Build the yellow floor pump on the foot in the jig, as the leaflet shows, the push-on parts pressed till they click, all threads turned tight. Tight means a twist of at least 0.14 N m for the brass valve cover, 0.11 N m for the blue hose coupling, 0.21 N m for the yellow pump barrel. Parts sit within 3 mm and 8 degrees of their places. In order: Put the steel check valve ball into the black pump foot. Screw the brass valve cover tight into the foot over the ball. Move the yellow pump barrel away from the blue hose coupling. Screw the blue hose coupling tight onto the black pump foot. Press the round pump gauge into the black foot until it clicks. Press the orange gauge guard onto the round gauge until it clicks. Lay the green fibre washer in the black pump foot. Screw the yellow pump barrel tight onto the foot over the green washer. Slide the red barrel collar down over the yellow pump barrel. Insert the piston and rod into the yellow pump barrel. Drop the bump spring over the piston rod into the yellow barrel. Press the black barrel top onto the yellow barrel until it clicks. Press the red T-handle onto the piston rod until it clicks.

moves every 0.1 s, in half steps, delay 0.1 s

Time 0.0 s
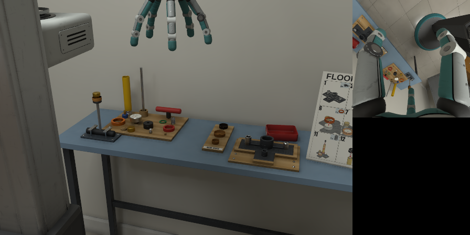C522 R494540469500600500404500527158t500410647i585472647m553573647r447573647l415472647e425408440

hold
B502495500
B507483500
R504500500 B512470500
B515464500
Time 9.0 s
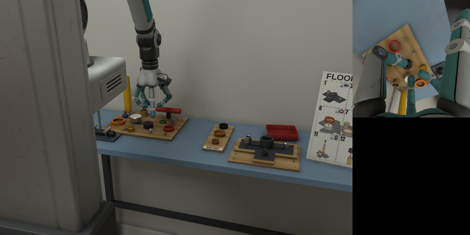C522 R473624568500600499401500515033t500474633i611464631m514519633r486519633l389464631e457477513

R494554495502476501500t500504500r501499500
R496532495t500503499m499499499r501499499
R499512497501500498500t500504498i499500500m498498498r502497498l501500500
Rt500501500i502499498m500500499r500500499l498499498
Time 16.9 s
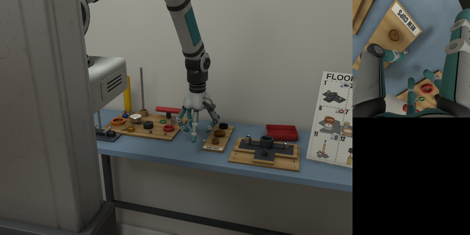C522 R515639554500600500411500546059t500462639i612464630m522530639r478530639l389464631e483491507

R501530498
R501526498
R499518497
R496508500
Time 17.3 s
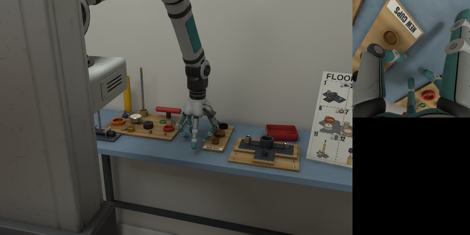C522 R515646554500600500411500546059t500462639i612464630m522530639r478530639l389464631e484497508

R493502501
R490500502
R490500502
R487500502t500501501
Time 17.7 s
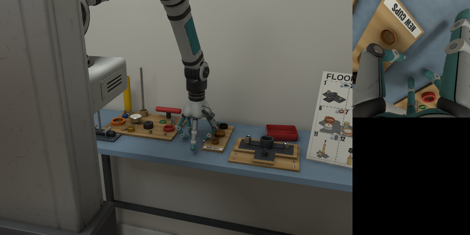C522 R514647554500600500411500546060t500462639i612464630m522530639r478530639l389464631e483497509

R488498501500500500500
R493498501
hold
hold
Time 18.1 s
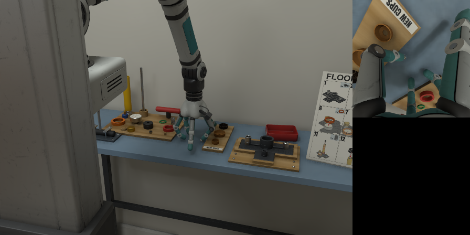C522 R512647555500600500411500546059t500463640i612464630m522530639r478530639l389464631e482497510

hold
hold
hold
hold
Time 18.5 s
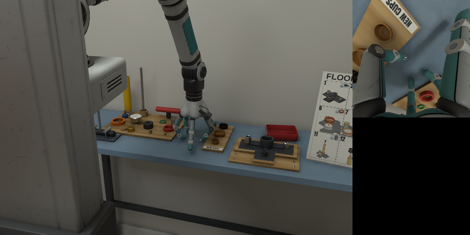C522 R512647555500600500411500546059t500463640i612464630m522530639r478530639l389464631e482497510

hold
hold
hold
hold
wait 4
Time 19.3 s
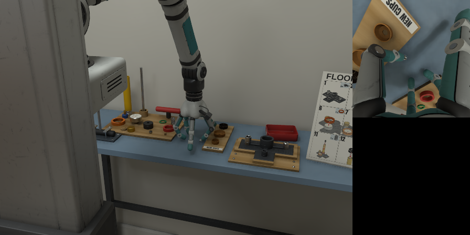C522 R512647555500600500411500546059t500463640i612464630m522530639r478530639l389464631e482497510

hold
R496502495500492500500
R491506495500484500500
R489508494500480500500
R488506494500478500500
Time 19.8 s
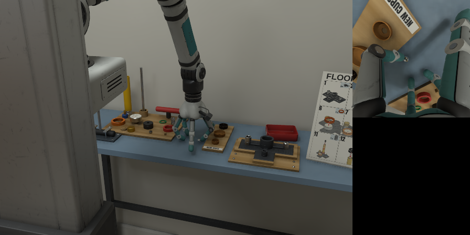C522 R511648554500600500408500539059t500463640i612464630m522530639r478530639l389464631e482498510

R488502494500476500500
R488500494500478500500
R487500495500482500500
R486500497500484500500
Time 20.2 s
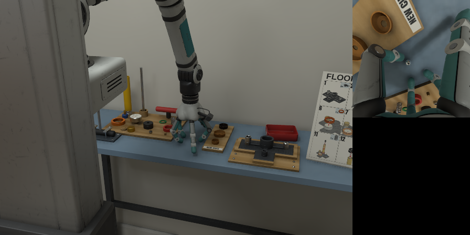C522 R508649553500600500403500523059t500463640i612464630m522530639r478530639l389464631e481498511

R485498499500488500500t500500499
R487496500
R492490498500498500500
R499484497
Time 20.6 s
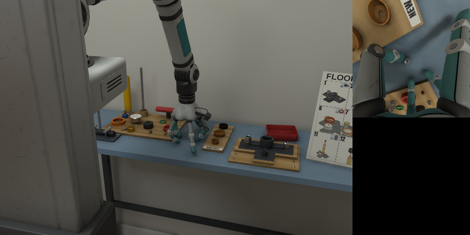C522 R505649554500600500401500517059t500463639i612464630m522530639r478530639l389464631e479497511

R503480499
R504480497500498500500
R511482497500486500500
R521484495500472500500
